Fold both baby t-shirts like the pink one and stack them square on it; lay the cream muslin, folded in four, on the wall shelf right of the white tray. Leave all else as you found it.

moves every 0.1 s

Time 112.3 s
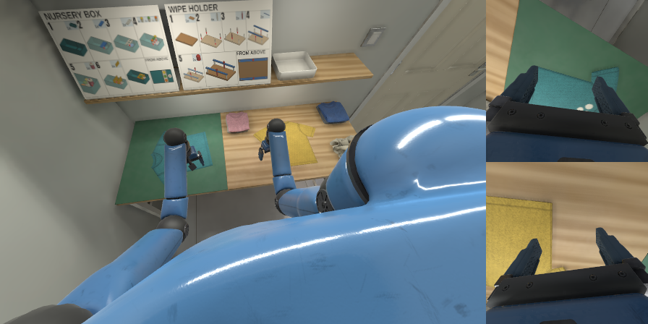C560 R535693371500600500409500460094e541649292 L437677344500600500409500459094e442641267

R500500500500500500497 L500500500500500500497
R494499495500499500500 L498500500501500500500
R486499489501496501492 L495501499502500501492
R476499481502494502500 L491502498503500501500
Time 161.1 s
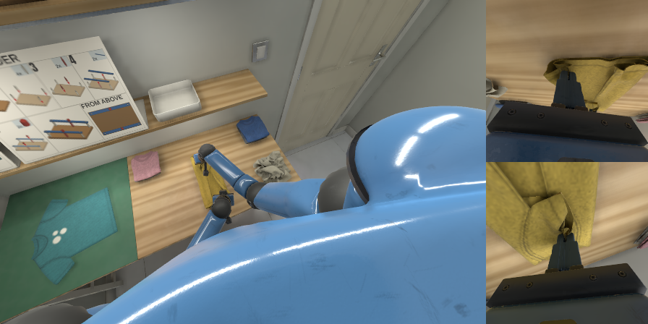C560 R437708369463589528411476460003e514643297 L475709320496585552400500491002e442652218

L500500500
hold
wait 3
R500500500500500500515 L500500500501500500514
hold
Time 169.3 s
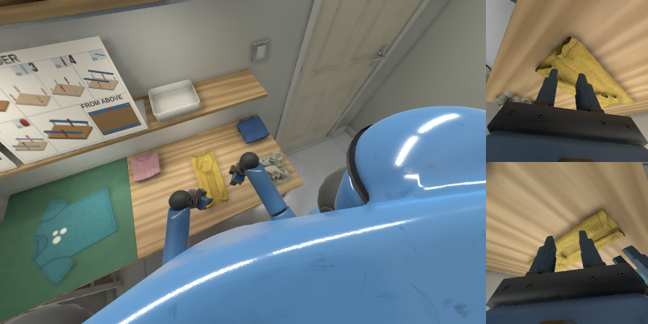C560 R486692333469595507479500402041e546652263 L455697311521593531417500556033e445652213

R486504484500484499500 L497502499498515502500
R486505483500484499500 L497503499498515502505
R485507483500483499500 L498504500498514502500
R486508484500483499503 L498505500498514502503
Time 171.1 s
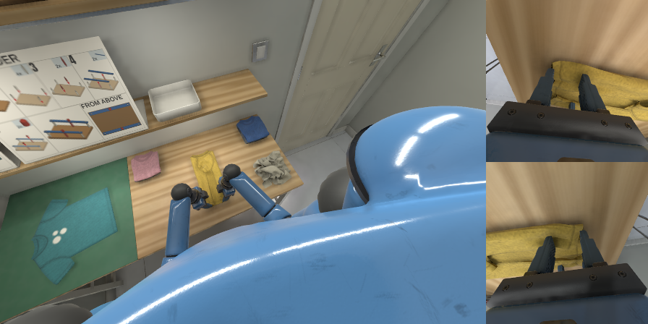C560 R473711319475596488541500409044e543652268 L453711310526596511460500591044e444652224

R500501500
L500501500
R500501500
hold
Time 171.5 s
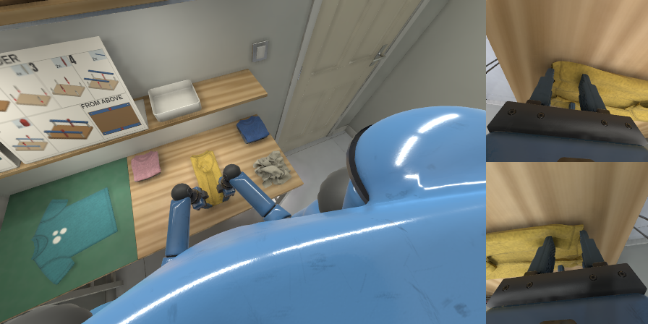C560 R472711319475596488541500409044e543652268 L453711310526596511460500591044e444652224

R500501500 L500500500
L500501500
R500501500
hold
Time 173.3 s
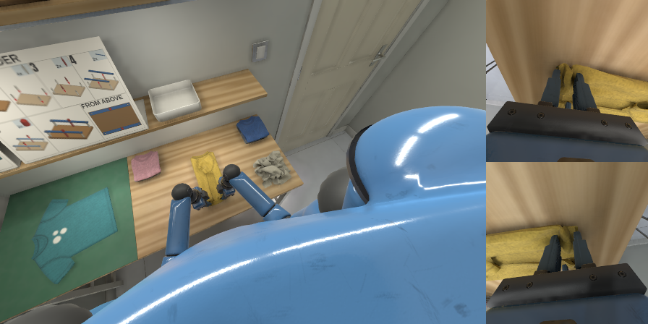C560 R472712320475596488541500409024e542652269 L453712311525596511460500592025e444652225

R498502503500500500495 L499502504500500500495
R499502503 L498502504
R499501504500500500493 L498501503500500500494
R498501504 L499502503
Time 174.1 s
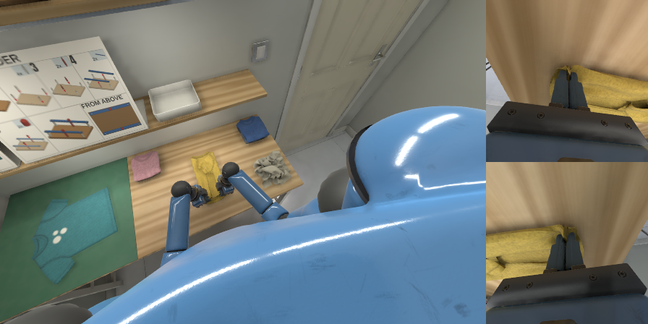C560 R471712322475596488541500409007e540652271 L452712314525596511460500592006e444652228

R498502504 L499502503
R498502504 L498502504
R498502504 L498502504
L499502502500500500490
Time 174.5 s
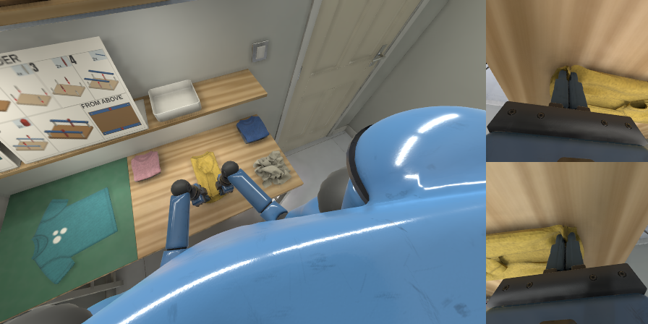C560 R470712323475596488541500409007e540652272 L451712315525596511460500592005e444652229

hold
hold
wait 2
R498495505502501500500 L498496504502499501500
R497488509503501501500 L496489509504499501500
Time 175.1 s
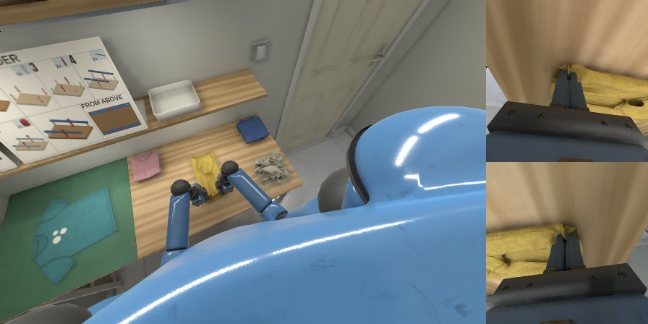C560 R470711324475596490541501409007e540652272 L451711315525596512459499591004e444652229

R495482513505500502500 L495482513505500502500
R494478515506500503500 L494477515506500503500
R493476517507501503500 L493476517507500503500
R493476519508501503500 L492476519507500503500
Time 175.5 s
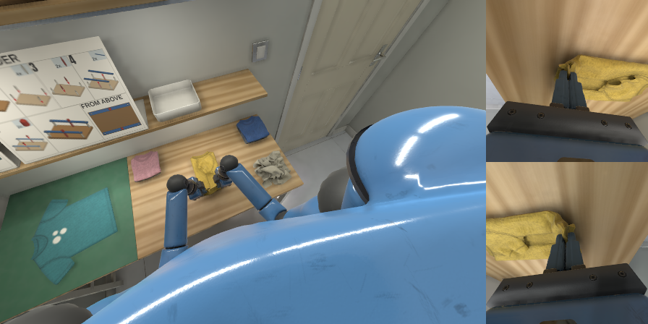C560 R468702330471596498540510409007e539652272 L449702322521596521459489591004e444652230

R493478520508500503500 L492477520507500503500
R492479521507500503500 L492479521508500504500
R491481523508500504500 L491482522509500504500
R491484523509500504500 L491484523509500504500
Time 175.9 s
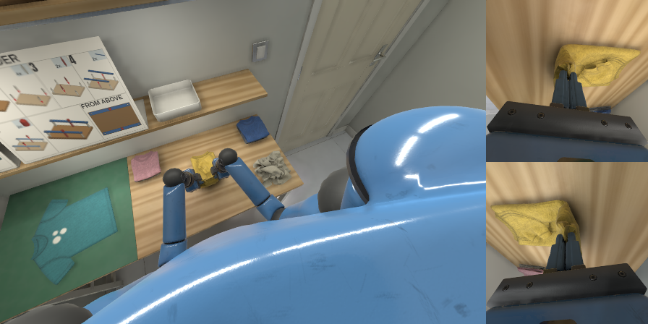C560 R464692341465593511539525411007e537652275 L444692332515593533461475588004e444652234

R491486524509500504500 L490486525509500504500
R490488527509500504500 L490488526509500504500
R490494528509500504500 L489494526508500504500
R490501527507500503500 L489501527507500503500
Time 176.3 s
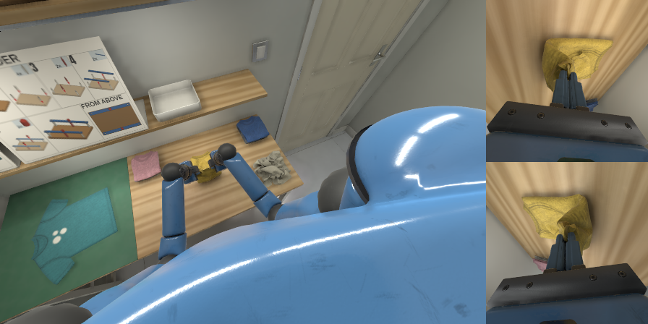C560 R460688353460589523537539416006e534651279 L440688344510589545463462584004e443651239

R490507527506500503500 L490506528507500503500
R490510527506500502500 L490510527506499502500
R491513525505500502500 L490513525505499502500
R491515523503500502500 L490515523504500502500
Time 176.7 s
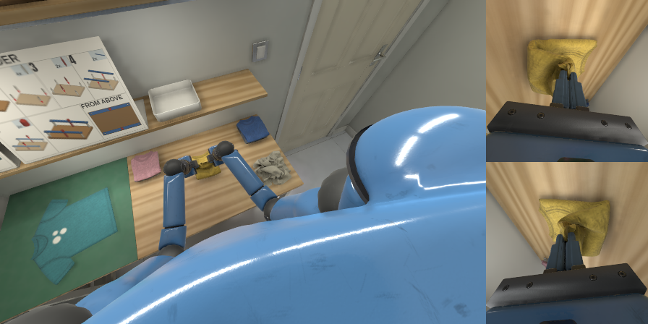C560 R455693365457586529536546419006e530650284 L435693356507585552463454581004e442650246

R492517522502500501500 L491517521
R492518521 L491518520
R493521519 L492521519
R494522517 L493523517
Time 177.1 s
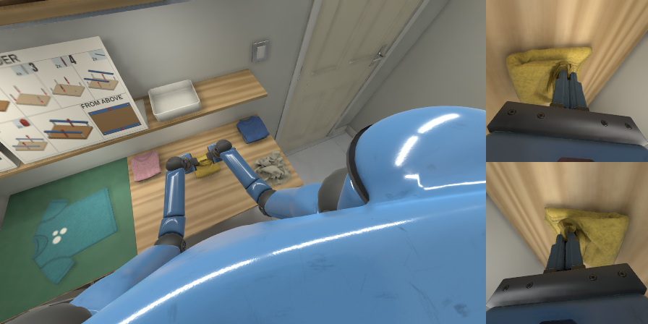C560 R452702374457585530536547419006e525647291 L432702365507585552464453581004e440647254

R496519513 L495519513
R497513508 L497513508
R499506503 L499506503
hold
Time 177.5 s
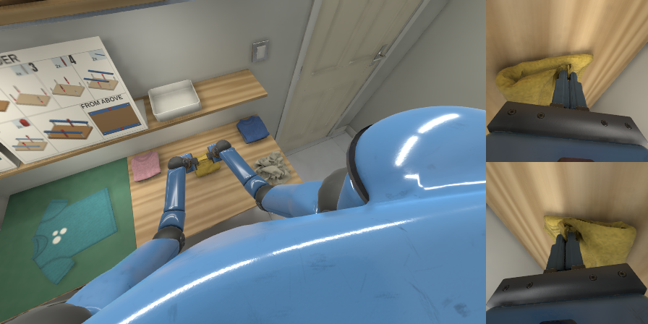C560 R451707377457585530536547419006e523646295 L430707368507585553464453581004e439645259

hold
R500501500
hold
hold
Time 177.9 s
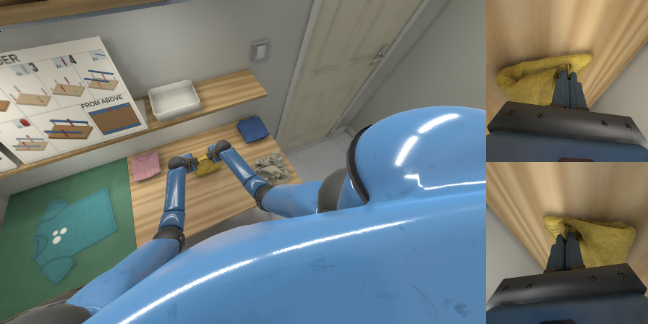C560 R451707377457585530536547419006e523646295 L430707368507585553464453581004e439645259

R500500500
hold
hold
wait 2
R500500500 L499500500500500500510
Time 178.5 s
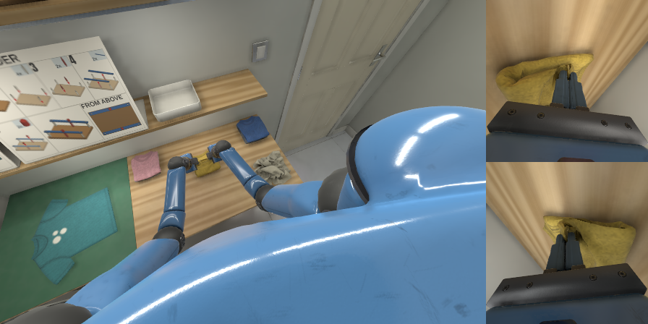C560 R451707377457585530536547419006e523646295 L430707368507585553464453581004e439645259

R500499500500500500507 L499499500500500500509
hold
R500499500500500500514 L500499500500500500507
R500499500 L501499500
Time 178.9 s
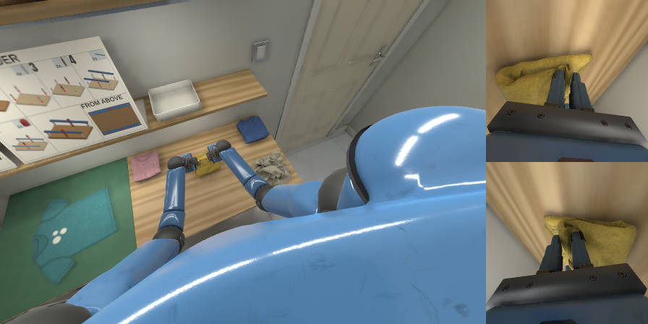C560 R451707377457585530536547419020e523646295 L430707368507585552464453581014e439645259

R500499500
R500499500 L500499500
hold
hold
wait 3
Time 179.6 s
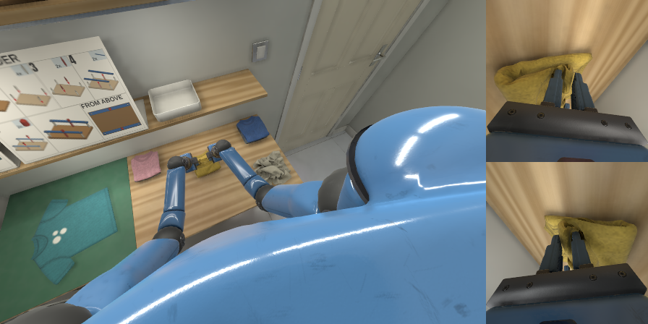C560 R451706377457585530536547419020e523646295 L430707368507585552464453581020e439645259

R497499505 L499499505
R494499510 L497498512
R491499517 L494498518
R489500522 L491500522
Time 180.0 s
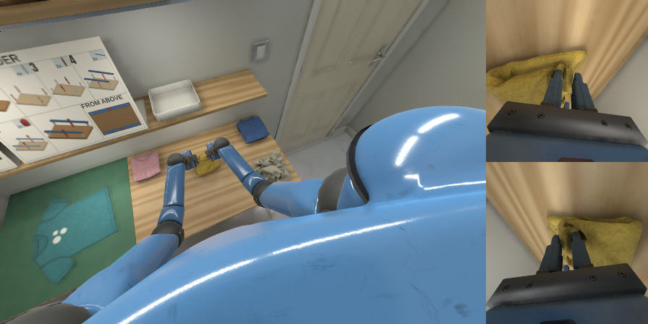C560 R448706381457585530536547419020e520643300 L429706373507585553464453581020e438643264

R488500525 L489500526500500501500
R489500525 L489500526
R492499520 L491499519
R496497513 L494497511
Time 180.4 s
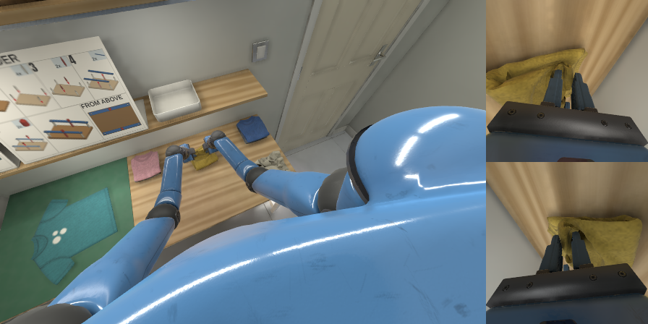C560 R444706390457585530536547419020e513636310 L425706382506585552464453581020e435635276

R503488506 L494488502
R508479503 L493479495
R511479499 L493480491
R511484497 L494484490
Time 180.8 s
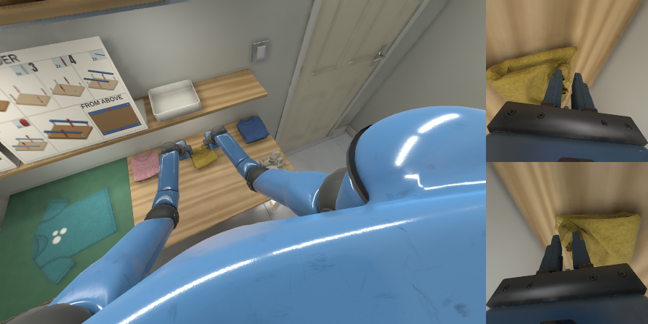C560 R446699393457585530536547419020e515637310 L421699382506585553464453580020e434636274

R512488495 L496487487
R514489492 L498489484
R516489487 L499490480
R517491483 L501491477
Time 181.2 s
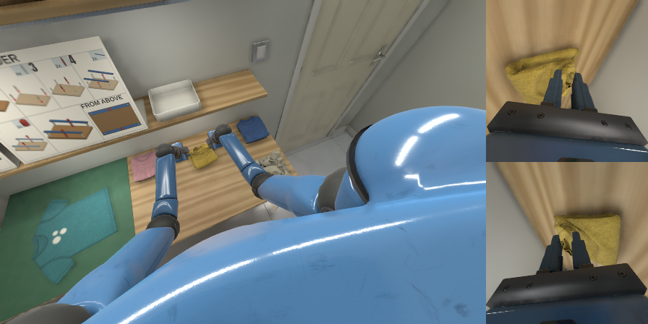C560 R453694389457585530536547419020e520642304 L420694375506585553464453581020e435641266

R518493480 L503493473
R519494479 L503495471
R516497482 L503497476
R510499487 L503499484
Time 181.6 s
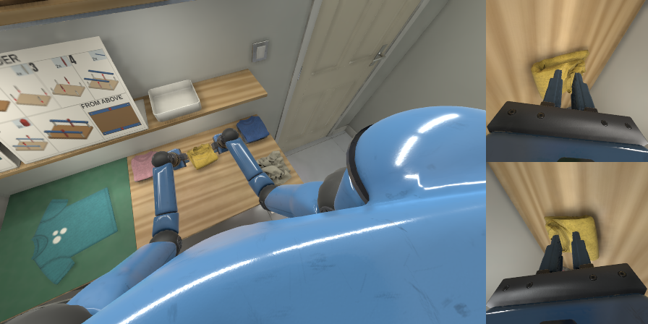C560 R460692381457585530536547419020e527647295 L421692364506585553464453580020e437646256

R505500494 L501500492
hold
L500500501
hold
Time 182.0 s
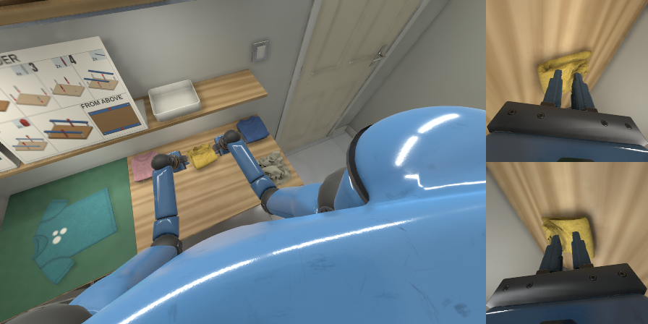C560 R462692379457585530536547419020e528647293 L422692361506585553464453581020e437647253

R499500499500500501500 L501500500500500499500
R499500499498503502500 L502499500500500497500
R498500500495506502500 L503499501499499496500
R496499501492509503500 L505500502499497493500
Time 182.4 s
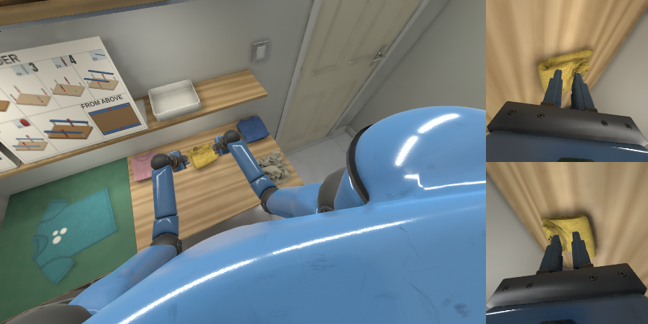C560 R461692379456585529531545416020e527647294 L422692362509585552462455581020e437647254

R494500501491512504503 L506501503499496491500
R494501501490513505500 L506501503498496491500
R493501500490513505500 L507501503498497491500
R493499500490513505500 L507501502499496490500
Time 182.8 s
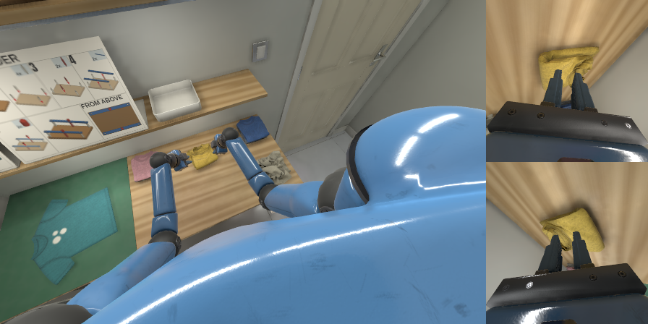C560 R458692380455586525511533406023e526646296 L425692363518584551451463579020e436646256

R492500499490513505500 L507501502499496490500
R492501499490513505500 L506501502499497491500
R491501500490512505500 L506502502498496491500
R491501500490512504500 L506503503498496490500
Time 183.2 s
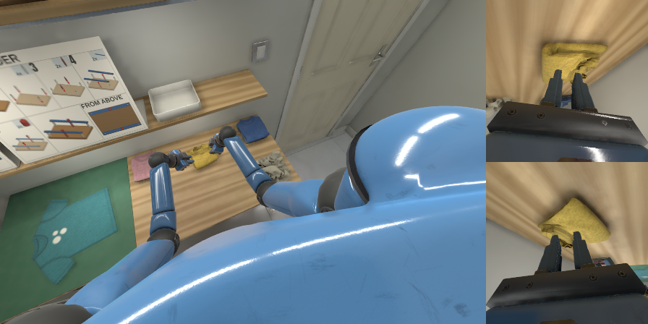C560 R454693380453586520490518402023e524644299 L428693364527582550442472576020e435645258

R491502500490513504503 L506503503499496490500
R491501500490513505500 L506502502499496491500
R490501499492513505500 L506502502499496491500
R489502499496515503500 L506503502499494492500
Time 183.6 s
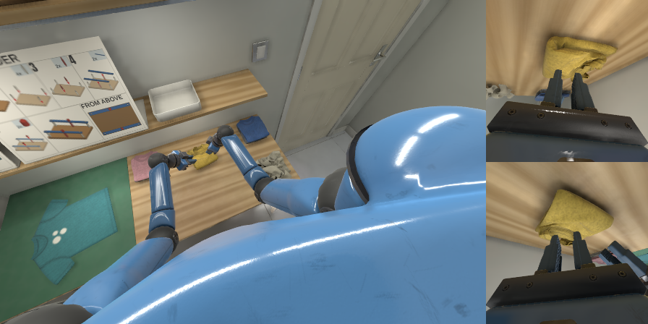C560 R450693379451585518469502405023e522643301 L431694365536578551434483573020e434644259

R487502499499516501500 L507504502499492492500
R485503498500517501500 L507506502499492492500
R484504497500517501500 L506508502500492492500
R486506498500517501500 L505509503500492493500
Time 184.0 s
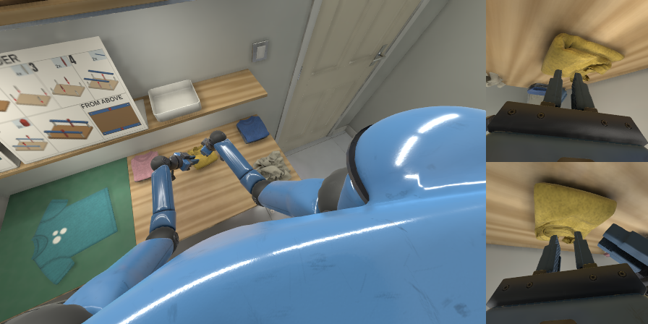C560 R445695379455585527449500414026e519643299 L433697366538575554425491565020e434645259

R487507500501516500500 L504511502499492493500
R490511501501512500500 L503514501500493494500
R493514502500508500500 L501517500500496497500
R496514502 L500516500500498499500
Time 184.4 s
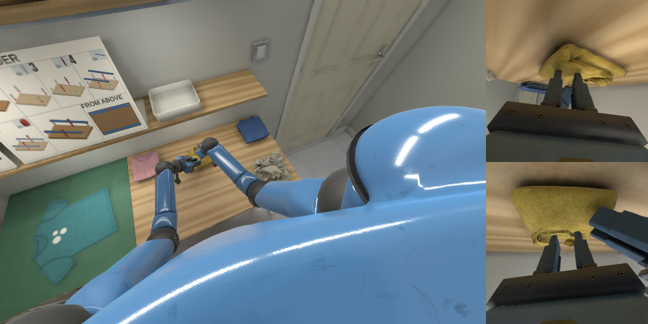C560 R439700379462585537431500428026e515642299 L435704367539572558418500557020e434645258

R498512502 L500512500
R500507501 L500507500
hold
hold
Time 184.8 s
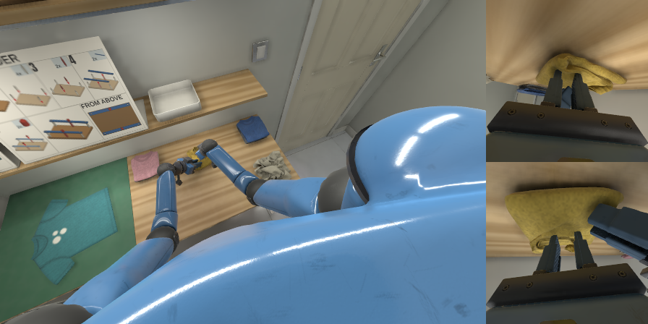C560 R439703380462585537431500428026e514642299 L435707367539571558417500556020e434645259

hold
hold
L500500499
hold
L500501500
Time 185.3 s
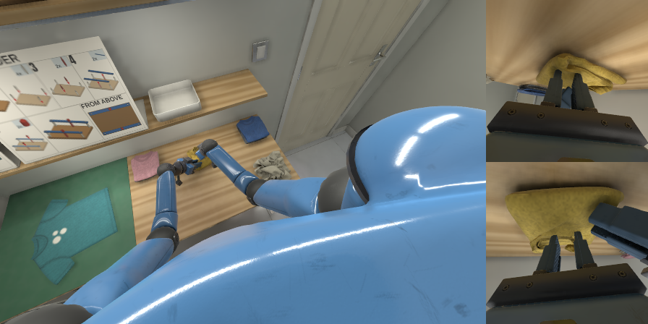C560 R439703380462585537431500428026e514642299 L435707367539572558417500556020e434645259

hold
hold
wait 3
L500501500
hold
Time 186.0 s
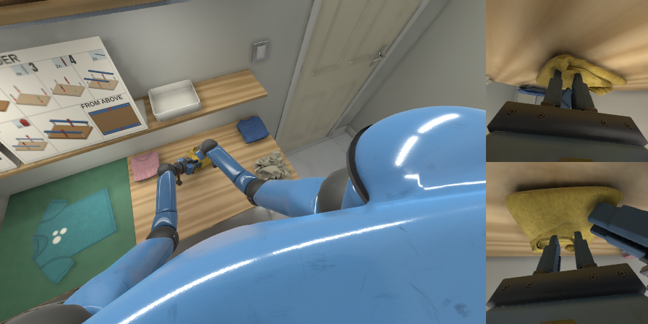C560 R439703380462585537431500428026e514642299 L435708367539572558417500556020e434645259

L500499500
L500499499
hold
hold
L500500500
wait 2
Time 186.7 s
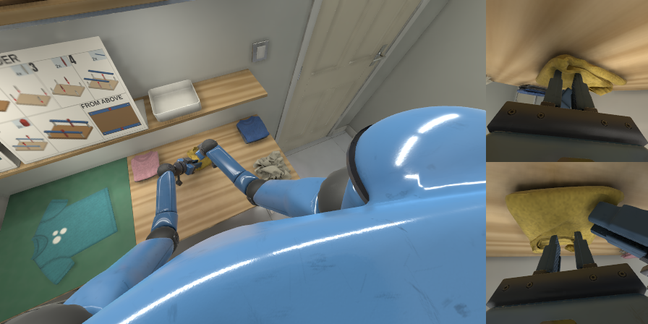C560 R439703380462585537431500428026e514642299 L435708367539572558417500556020e434645259

L500500500
L500501500
hold
hold
L500501500
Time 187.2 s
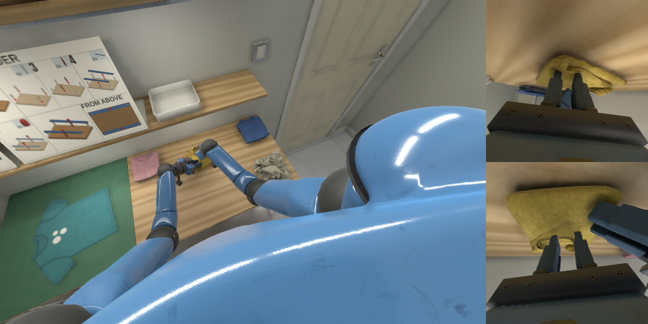C560 R439703380462585537431500428026e514642299 L435708367539571558417500556020e434645259

hold
L500501500
hold
L500501499
hold
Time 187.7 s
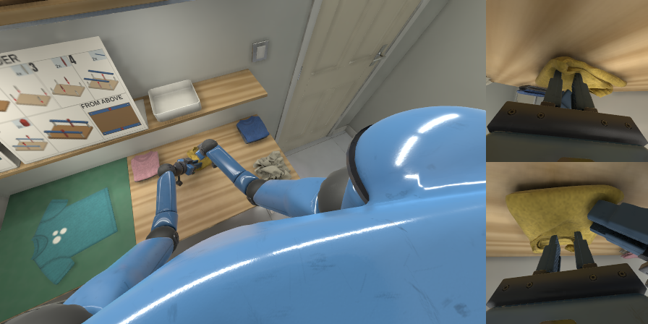C560 R439703380462585537431500428026e514642299 L435709367539571558417500556020e434644259

L500501500
hold
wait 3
L500501500
hold
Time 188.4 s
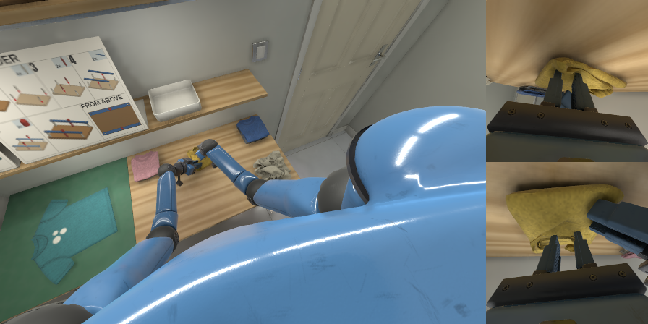C560 R439703380462585537431500428026e514642299 L435709367539571558417500556020e434644260

hold
L500501500
hold
L500501500
hold
L500501500
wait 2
L502502496
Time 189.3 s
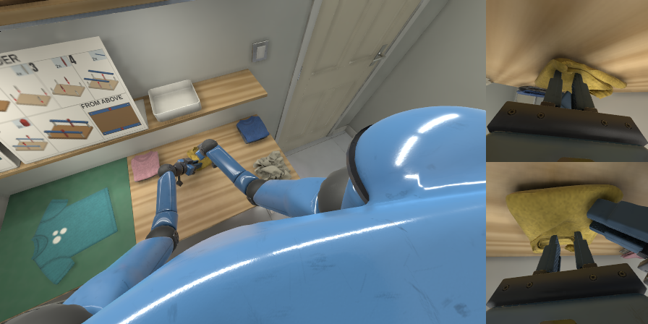C560 R439703380462585537431500428026e514642300 L435709367539571558417500556020e434644260

L503502493
R499501501 L505502489499500500500
R499501501500501501500 L506502486
R500501500 L507502485
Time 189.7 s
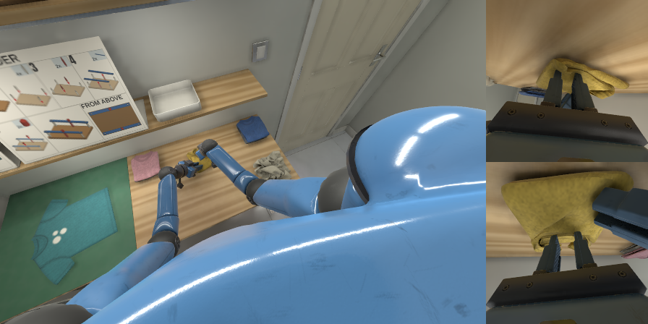C560 R438704380462585537431500428026e514641300 L436709364539572558417500556020e435646255

R501501500500500500500 L507502485
R500501501 L507502484
R499501501 L508502484
R500502500 L508502485499501500500
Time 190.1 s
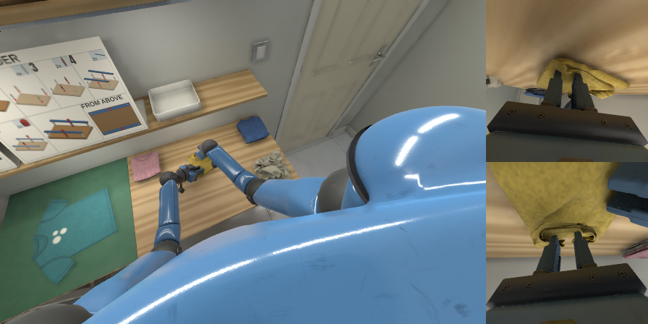C560 R438704380462584537430500428026e514641300 L439709357539572558417500556020e438649248

R500502500 L507502485
L507502485
R500501501 L507502485
L508502485
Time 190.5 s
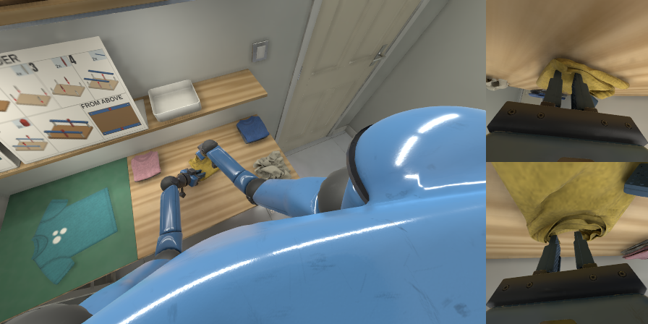C560 R438705380462584537430500428026e514641300 L441709352539572558417500556020e440650242

R500501500 L508502485
L507502485
L507502485
R500500500 L506502488
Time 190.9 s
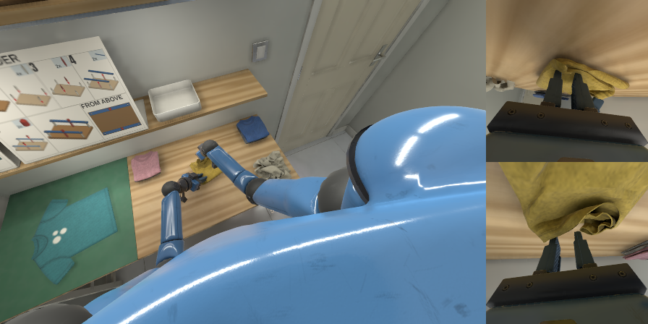C560 R438706380462584537430500428026e514641300 L444709346539572558417500556020e442652235

L504502491
L503502495
hold
hold
hold
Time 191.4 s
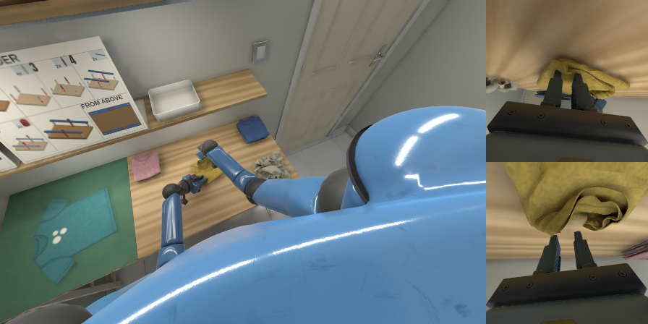C560 R438706380462584537430500428026e514641300 L446709343539572558417500556020e442652233

R500493500500497500495
R501485499500494500487
R502482498499491500500
R503483496499488499483
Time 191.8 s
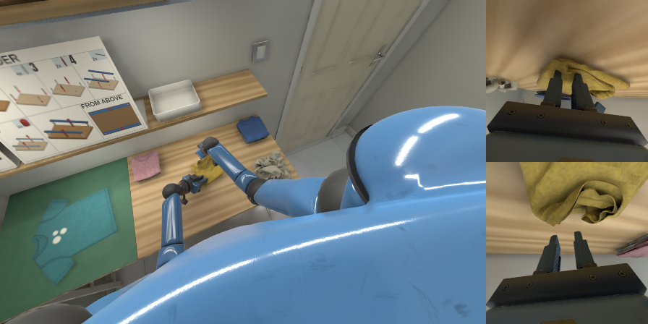C560 R439700380459585533437500423026e515642300 L446709343539572558417500556020e442652233

R503488491500486499500
R503493486499485499481
R503497480499485499500
R503497477499485499490
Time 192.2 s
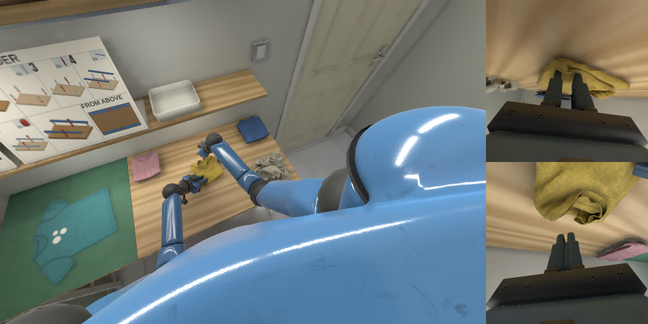C560 R440697374454586523455500410005e518643299 L446709343539572558417500556020e442652233

R504499475499486498500
R504500475500487498500
R503503474500492499500
R502506475
